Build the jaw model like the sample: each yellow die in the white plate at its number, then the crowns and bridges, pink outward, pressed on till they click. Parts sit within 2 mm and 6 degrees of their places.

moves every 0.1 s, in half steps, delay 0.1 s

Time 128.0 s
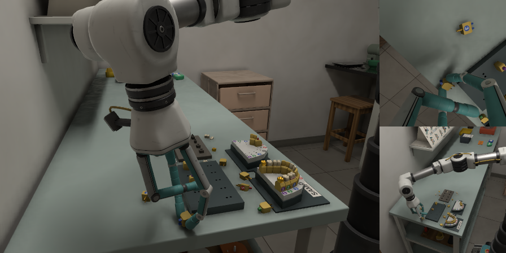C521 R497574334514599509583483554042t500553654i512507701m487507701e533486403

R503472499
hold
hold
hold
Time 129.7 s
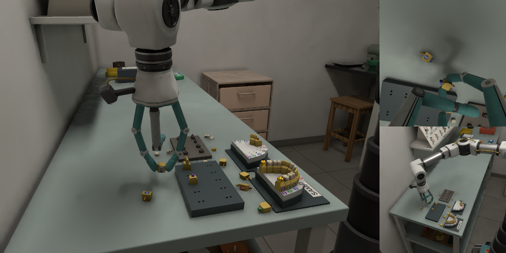C521 R486568367498599511493489599042t500553654i512507701m487507701e521478440

R479516573506428501500
R485518554506448501500
R494514531503468502500
hold
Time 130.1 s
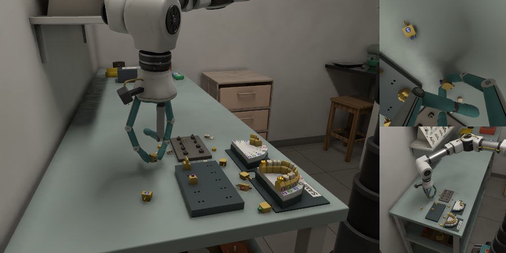C521 R481570380492599511452486587042t500553654i511507701m487507701e521477452

hold
hold
hold
hold
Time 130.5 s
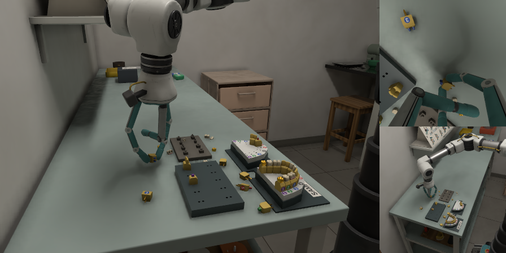C521 R481572382491599511446485583042t500553654i511507701m487507701e521477454

R501506498
R501512498
R501516498
R503514499
R504510498
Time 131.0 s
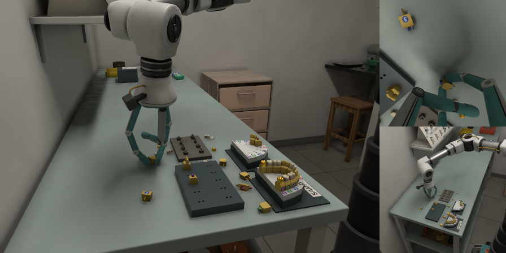C521 R481574382491599511446485583042t500553654i511507701m487507701e521478453

R504508498
hold
hold
hold
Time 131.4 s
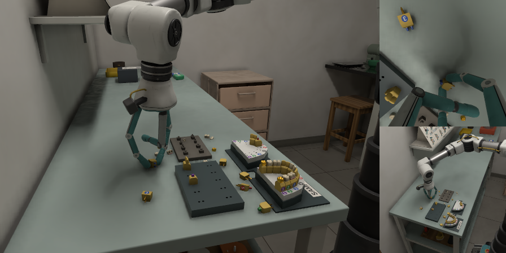C521 R481575382491599511446485583042t500553654i511507701m487507701e521479453

hold
Ri503502500m496502500
Ri502501499m497502500
Ri502501499m497502500
Ri503502500
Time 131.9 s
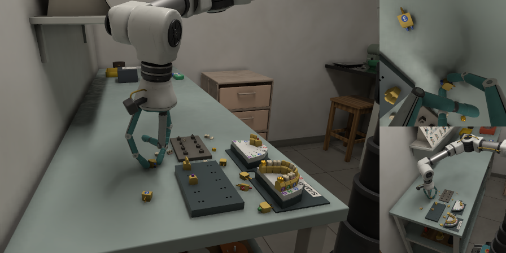C521 R481575382491599511446485583045t500553654i513508700m484509701e521479453

Ri503502500m500501499
Ri503501500m500501499
hold
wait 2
R503492499
